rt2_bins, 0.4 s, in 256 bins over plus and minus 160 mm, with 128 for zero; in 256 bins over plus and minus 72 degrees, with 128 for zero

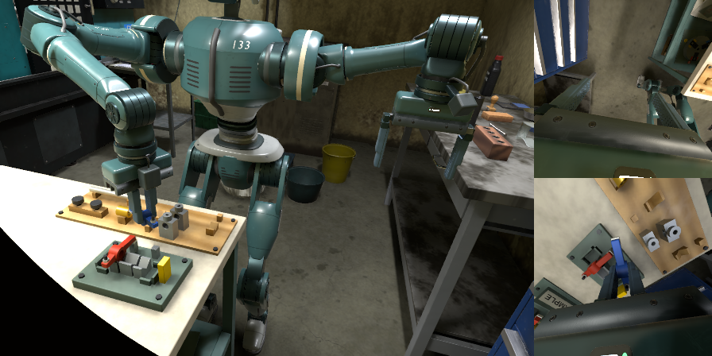R 477 -5 109, 0 0 -100, -90 43 0, 18. L 357 468 252, 0 0 -100, 0 -100 0, 110. Base. Camera 936 335 488, -86 -19 -47, -26 96 7

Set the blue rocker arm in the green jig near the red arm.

0 159 141 123 128 128 56 230 128 128 128 128 128 128 0 128 128 128
